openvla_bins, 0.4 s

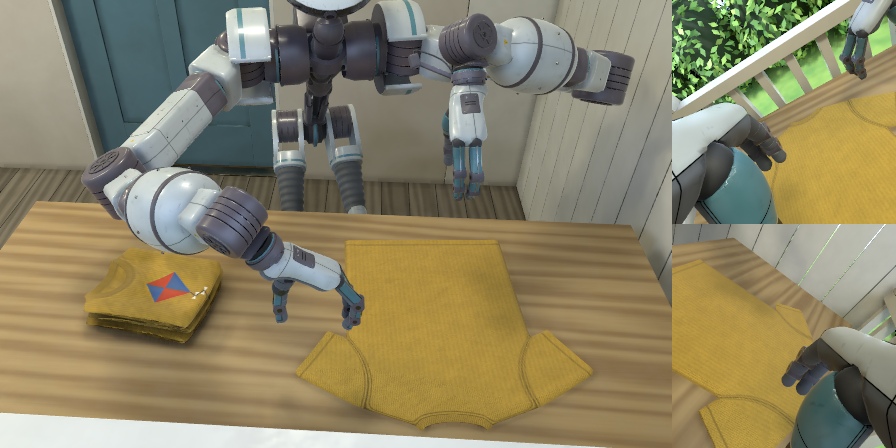R -37 156 1059, 0 78 63, 100 0 -1, 94, tips 22 1 153, 30 115 155, 6 116 154. L 234 -98 1188, 0 77 63, -8 -63 77, 94, tips 22 -1 153, 30 -115 155, 6 -116 154. Base. Camera 944, 0 -77 -63

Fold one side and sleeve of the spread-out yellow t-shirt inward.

128 135 134 128 128 128 133 128 139 128 128 117 128 128 117 128 107 134 146 128 162 154 132 128 117 128 128 139 128 128 139 128 128 128 128
